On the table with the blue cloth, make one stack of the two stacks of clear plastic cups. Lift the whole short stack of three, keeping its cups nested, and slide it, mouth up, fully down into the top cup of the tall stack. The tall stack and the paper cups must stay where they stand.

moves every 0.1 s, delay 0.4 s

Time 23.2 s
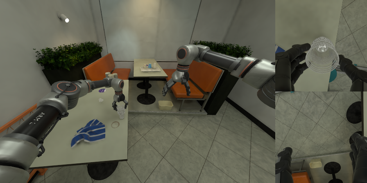C532 R560580367500600500401500513126t500425645i523574647m500574647r477574647e607534300 L462639398498600500600502506064t500544645i523469647m500461647r477469647e420559330

Lt500505500i500492500m500495500r500492500
Lt500504500i500489500r500488500
Lt500501500
Lt500495500i500505500m500505500r500505500
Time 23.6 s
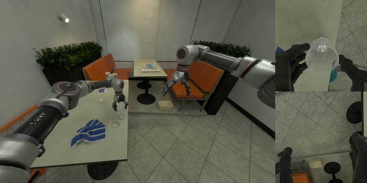C532 R560580367500600500401500513126t500425645i523574647m500574647r477574647e607534300 L462639398498600500600502506069t500546645i523466647m500459647r477467647e421559330

Li500505500m500505500r500504500
Lt500495500m500505500
Lt500496500i500505499m500505500r500506499
Lt500495500i500505499m500505500
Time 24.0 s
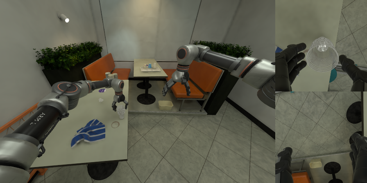C532 R560580367500600500401500513126t500425645i523574647m500574647r477574647e607534300 L462639398498600500600502506075t500549645i523457647m500456647r477457647e421559330

Lt500501500i500505500m500500499
Lt500501500i500505500r500505500
Li500505500r500505500
Li500505500m500500501r500505500
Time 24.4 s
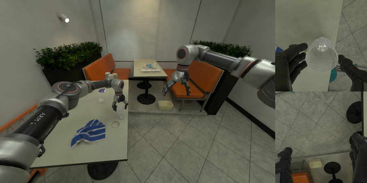C532 R560580367500600500401500513126t500425645i523574647m500574647r477574647e607534300 L462639398498600500600502506065t500544645i523465647m500461647r477465647e421559330

Lt500499500i500501500m500501501r500500499
Lt500496500r500499500
hold
hold
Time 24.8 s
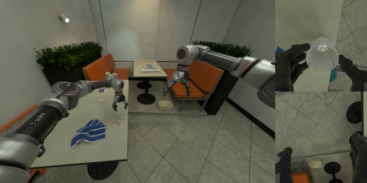C532 R560580367500600500401500513126t500425645i523574647m500574647r477574647e607534300 L462639398498600500600502506067t500545645i523469647m500461646r477469647e421559330

L500499500m500501500r500502500
L500498500i500502500
L500497500
L500497500
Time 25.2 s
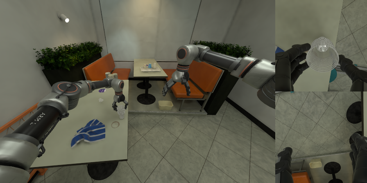C532 R560580367500600500401500513126t500425645i523574647m500574647r477574647e607534300 L462639398498600500600502506065t500544645i523468647m500461647r477468647e421559330

hold
L500499500
hold
hold
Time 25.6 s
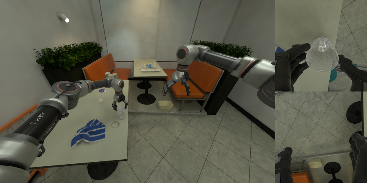C532 R560580367500600500401500513126t500425645i523574647m500574647r477574647e607534300 L462638398498600500600502506065t500544645i523468647m500461647r477469647e420559330

L500502500
L500503500
L500503500
L500502500
L500502500
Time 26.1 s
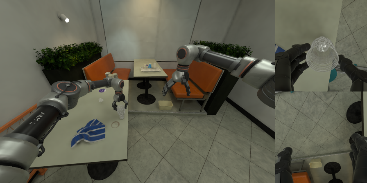C532 R560580367500600500401500513126t500425645i523574647m500574647r477574647e607534300 L462638398498600500600502506065t500544645i523468647m500461647r477469647e420559330

hold
L500500500
hold
hold
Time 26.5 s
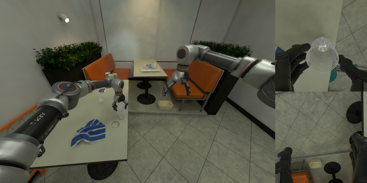C532 R560580367500600500401500513126t500425645i523574647m500574647r477574647e607534300 L462639398498600500600502506065t500544645i523468647m500461647r477469647e421560330

Lt500499500i500501500r500501500
Lt500501500i500499500m500499500r500499500
hold
Lt500502500i500498500m500498500r500498500
Lt500503500i500497500m500497500r500497500
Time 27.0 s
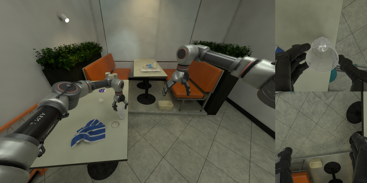C532 R560580367500600500401500513126t500425645i523574647m500574647r477574647e607534300 L462639398498600500600502506066t500545645i523468647m500461647r477468647e421560330

Lt500504500i500496500m500496500r500496500
Lt500509500i500486500m500491500r500486500
Li500485500r500485500
Lt500504500
Lt500500499
Lt500498500
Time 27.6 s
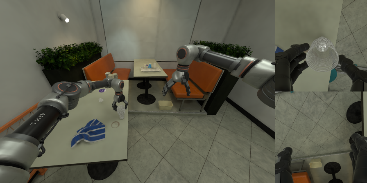C532 R560580367500600500401500513126t500425645i523574647m500574647r477574647e607534300 L462639398498600500600502506072t500548645i523465647m500458647r477465647e421560330

hold
L500497500t500499500
L500492500
L500483500e500487500
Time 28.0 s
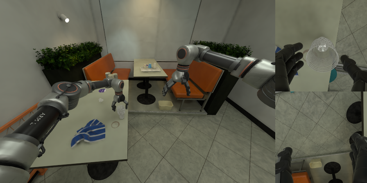C532 R560580367500600500401500513126t500425645i523574647m500574647r477574647e607534300 L462639398498600500600502506083t500552645i523451647m500451647r477451647e421560330

L500473500
L499465497
L496458494
L492459488
L488467481
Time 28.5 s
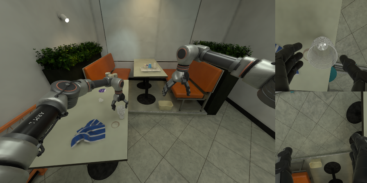C532 R560580367500600500401500513126t500425645i523574647m500574647r477574647e607534300 L462634398498600500600502506082t500551645i523451647m500451647r477451647e420555329

L487476478
L488483479
L491489484
L494493490
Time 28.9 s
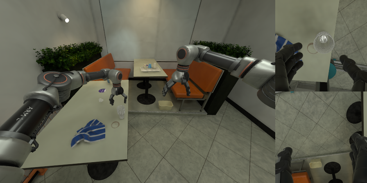C532 R560580367500600500401500513126t500425645i523574647m500574647r477574647e607534300 L459617394498600500600502506082t500551645i523451647m500451647r477451647e411543326

L497496495
L499499498
hold
hold
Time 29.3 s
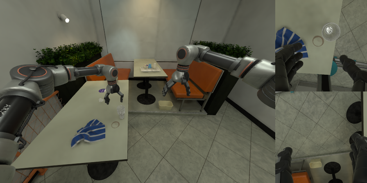C532 R560580367500600500401500513126t500425645i523574647m500574647r477574647e607534300 L454610386498600500600502506082t500551645i523451647m500451647r477451647e403538322

hold
hold
hold
hold
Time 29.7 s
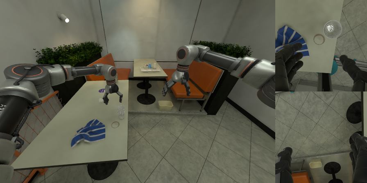C532 R560580367500600500401500513126t500425645i523574647m500574647r477574647e607534300 L454610385498600500600502506082t500551645i523451647m500451647r477451647e402538322

hold
hold
hold
hold
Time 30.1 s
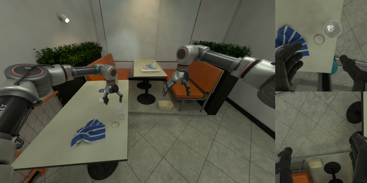C532 R560580367500600500401500513126t500425645i523574647m500574647r477574647e607534300 L454610385498600500600502506082t500551645i523451647m500451647r477451647e402538322

hold
hold
hold
hold
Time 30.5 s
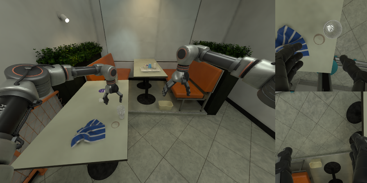C532 R560580367500600500401500513126t500425645i523574647m500574647r477574647e607534300 L454610385498600500600502506082t500551645i523451647m500451647r477451647e402538322

done
